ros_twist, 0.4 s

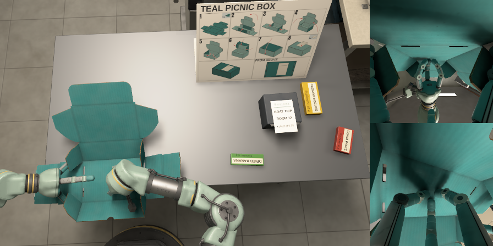R 482 -28 19, 1 29 -96, 17 94 29, 13, tips 0 -12 145, 13 8 146, -14 8 147. L 487 68 52, 2 -87 -49, 86 27 -44, 142, tips 0 109 127, 95 -53 129, -95 -55 129. Base. Camera 419 -253 1016, 25 -1 -97, -5 -100 0

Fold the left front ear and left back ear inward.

right_twist: {linear: {x: 0.000, y: 0.001, z: 0.000}, angular: {x: 0.00, y: 0.00, z: 0.00}}
right_gripper: {position: 0.024}
right_thumb: {thumb_x: 0.000, thumb_y: -0.008, thumb_z: 0.002}
right_index: {index_x: 0.000, index_y: 0.000, index_z: 0.000}
right_middle: {middle_x: 0.000, middle_y: 0.000, middle_z: 0.000}
left_twist: {linear: {x: -0.002, y: 0.016, z: 0.042}, angular: {x: -0.21, y: -0.01, z: 0.00}}
left_gripper: {position: 0.142}
left_thumb: {thumb_x: 0.000, thumb_y: -0.011, thumb_z: 0.007}
left_index: {index_x: -0.011, index_y: 0.003, index_z: 0.010}
left_middle: {middle_x: 0.017, middle_y: 0.009, middle_z: 0.014}
cmd_vel: {linear: {x: 0.000, y: 0.000}, angular: {z: 0.000}}
